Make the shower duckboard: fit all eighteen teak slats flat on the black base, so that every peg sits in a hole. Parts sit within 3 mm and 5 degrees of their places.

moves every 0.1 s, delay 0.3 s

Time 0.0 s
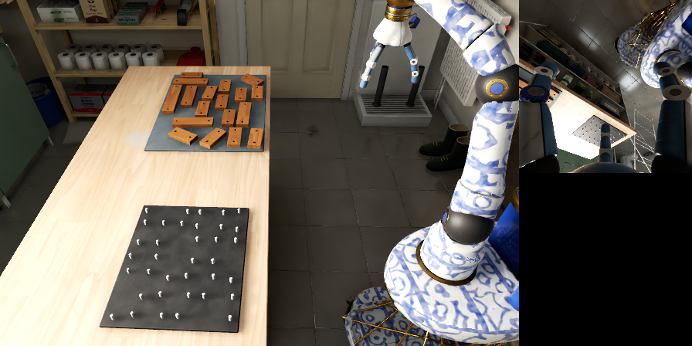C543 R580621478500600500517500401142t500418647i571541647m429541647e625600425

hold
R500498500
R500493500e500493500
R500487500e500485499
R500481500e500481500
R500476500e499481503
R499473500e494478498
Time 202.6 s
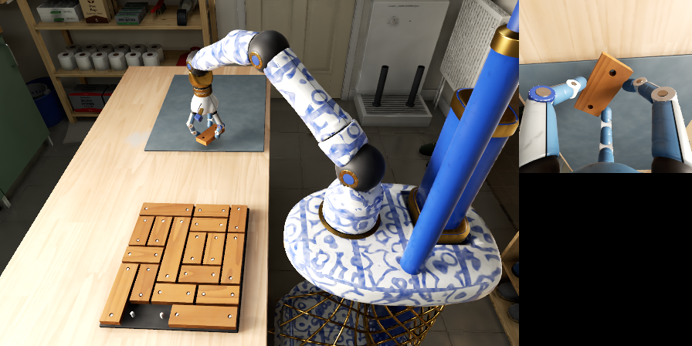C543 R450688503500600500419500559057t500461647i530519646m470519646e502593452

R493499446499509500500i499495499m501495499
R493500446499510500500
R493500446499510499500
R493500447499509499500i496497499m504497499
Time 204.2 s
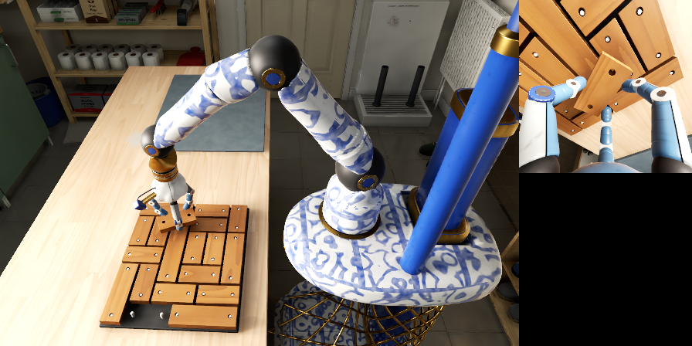C543 R439688407500600500467500594056t500460647i528518646m472518646e503575402

R493499446499510500500
R494500447499509500500
R494500447500509500500
R494500447500510500500i500495500m500495500
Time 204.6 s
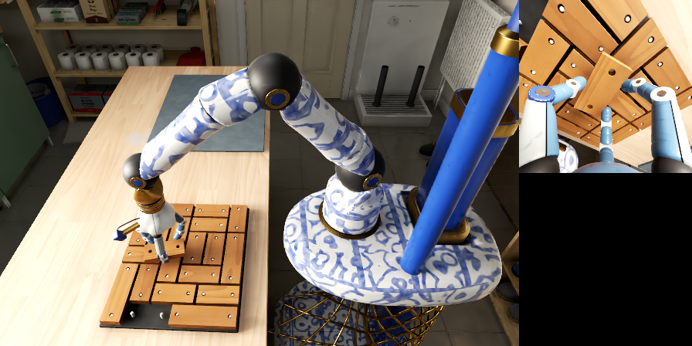C543 R436688383500600500482500598056t500460647i528518646m472518646e502577390

R495503454499509501500
R496506463499508501500
R497506475500506500500
R498506485500503500500
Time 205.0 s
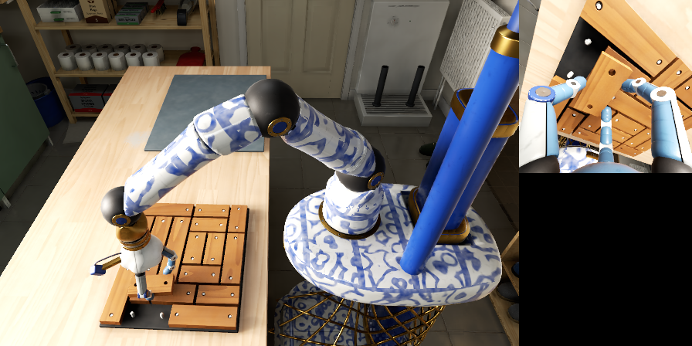C543 R434688362501600501495499600056t500460647i529518646m471518646e501583378

R499503493499501501500
hold
hold
hold
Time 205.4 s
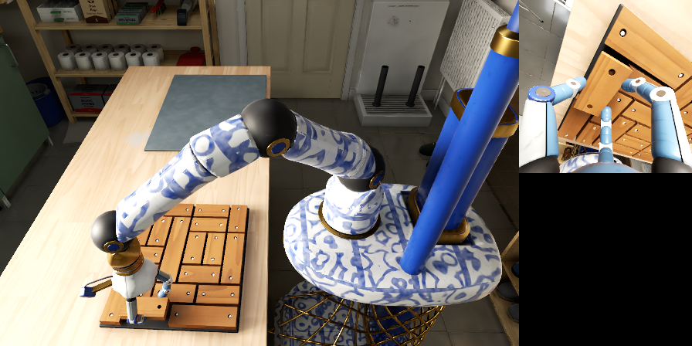C543 R432691350501600501504499600056t500460647i529518646m471518646e500588372

R499503500500500501500
R499506501500500502500
R500507501
R500506500
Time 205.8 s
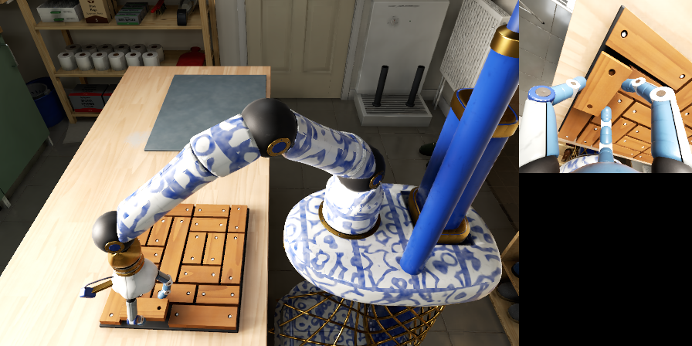C543 R432691350500600500504500600056t500460647i529518646m471518646e500588372

R500504500
R500502500
hold
hold
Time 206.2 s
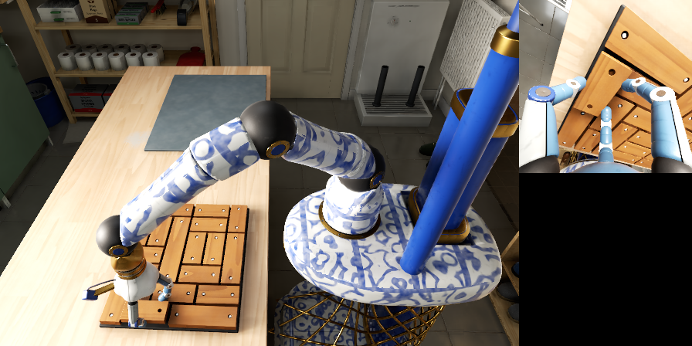C543 R432694350498600500504500600056t500460647i529518646m471518646e499589371

hold
R500500500t500503500i500498500m500498500
R500501500t500501500i499500500m501500500
Rt500499500i501500500m499500500
Rt500499500i502501500m498501500
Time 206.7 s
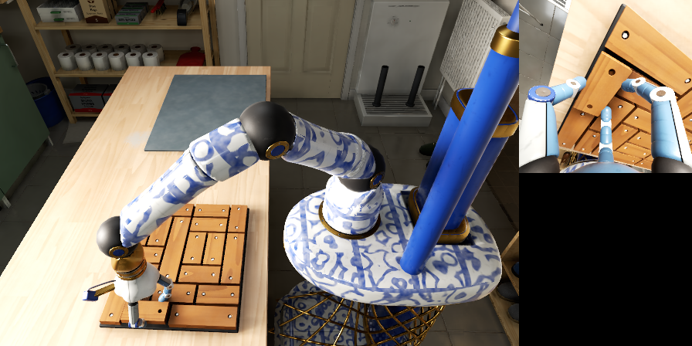C543 R432695350498600500504500600056t500460647i529518646m471518646e499589371

Rt500498500i503501500m497501500
R500499500t500497500i504501500m496502500
R500491501t500492500i510505500m487506501
R503482502t500488499i514507500m483509500
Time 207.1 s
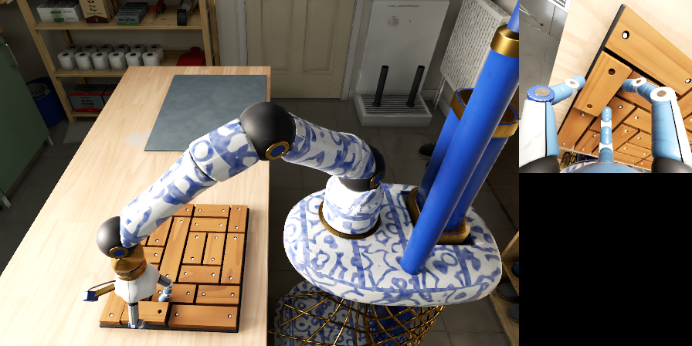C543 R432695350498600500504500600058t500458647i530519646m471518646e499589371

R515473507t500484499i517509500m482509500
R527466512t500483500i518509500m484509500
R534461516t500481500i517509500m484509500
R535460517t500485500i517510500m484509500
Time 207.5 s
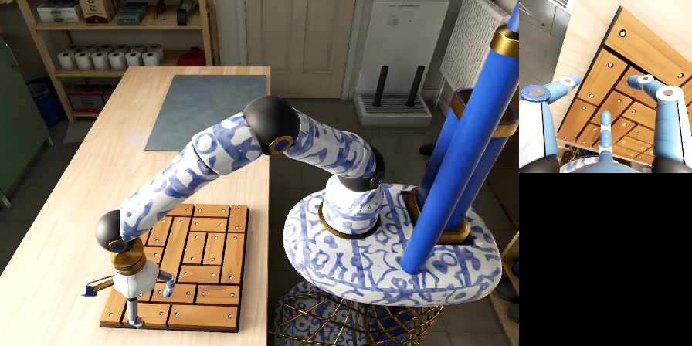C543 R433689350498600500504500600082t500448647i540524647m458525646e501587372

R536460516t500484500i516510500m484509500
R535462516i512507500m488507500
R529469513
R520478510i502501500
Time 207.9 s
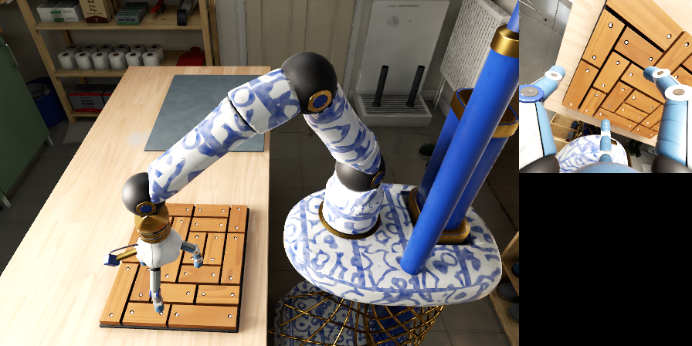C543 R446675356497600499504501600122t500429647i559534647m441534647e515572379

R510488505
hold
hold
hold
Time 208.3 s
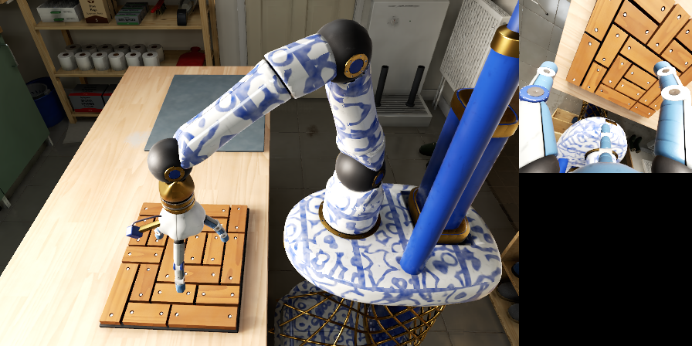C543 R459660362497600499504501600142t500418647i571541647m429541647e529564389

hold
hold
hold
hold
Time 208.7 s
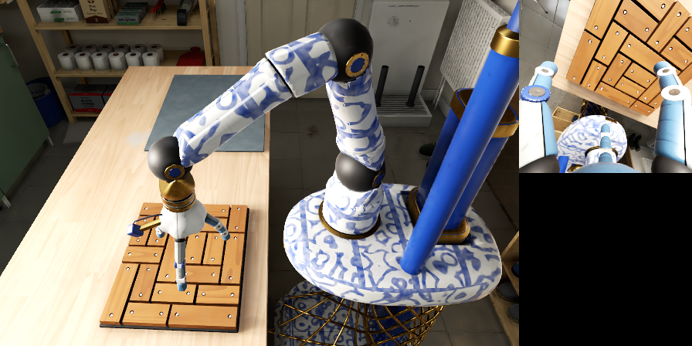C543 R459660362498600500504500600142t500418647i571541647m429541647e530563389

hold
hold
hold
hold
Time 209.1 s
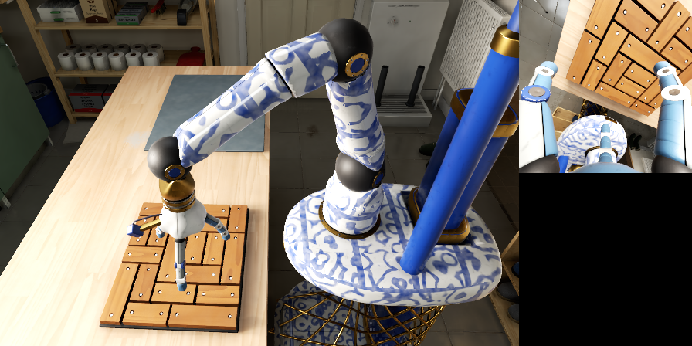C543 R459660362498600500504500600142t500418647i571541647m429541647e530563389

hold
